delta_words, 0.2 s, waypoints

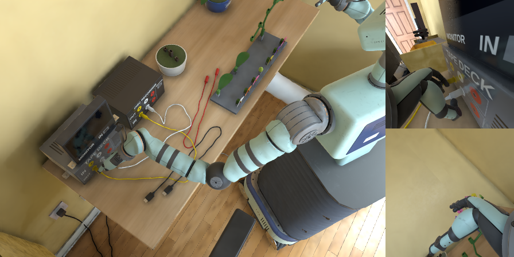R 438 857 992, -92 -12 -37, -35 -19 92, 81, tips 13 -10 103, 18 89 104, 3 90 105. L -322 1140 439, -45 84 30, 56 1 83, 20, tips 12 -17 91, 14 -61 91, 6 -38 58. Base. Camera 1182, 0 89 45, 100 0 0

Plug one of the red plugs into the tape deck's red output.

R right 0 tipaway 0 L right 18 up 19 near 13 close 1t501499500i500500500m499501504 B500500500
